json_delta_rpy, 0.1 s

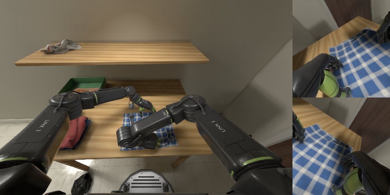R 318 -16 23, 16 1 -99, 6 -100 0, 60, tips 15 9 124, 21 84 125, 4 84 125, -13 85 122, -28 88 109. L 490 -5 21, -16 -1 -99, -6 100 0, 60, tips 15 -9 124, 21 -85 125, 4 -85 125, -13 -85 121, -28 -87 109. Base. Head 0 46. Camera 104 1 604, 69 0 -72, 0 -100 0

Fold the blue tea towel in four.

{"right": {"position": {"x": -0.4, "y": 0.4, "z": -1.4}}, "left": {"position": {"x": 0.1, "y": -0.1, "z": -2.3}}}
